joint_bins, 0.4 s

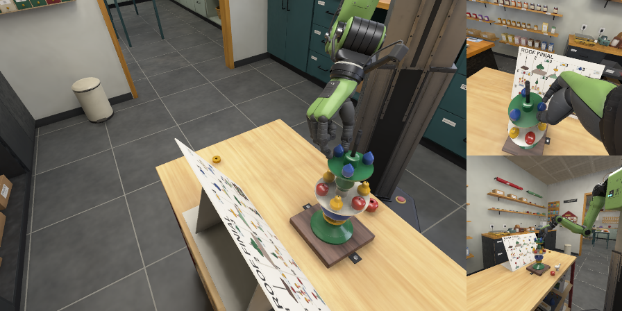R joints 5 14 112 -76 59, 531 -239 1032, 29 30 -91, 69 -72 -2, 11, tips 15 29 124, 15 67 126, 7 43 74, -10 40 66. Torso joints 890. Camera 975 -286 1403, -68 -28 -67, -31 95 -8

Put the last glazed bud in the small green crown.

126 126 131 127 126 34 128 128 128 128 128 128 128 128 128 128 128 128 128
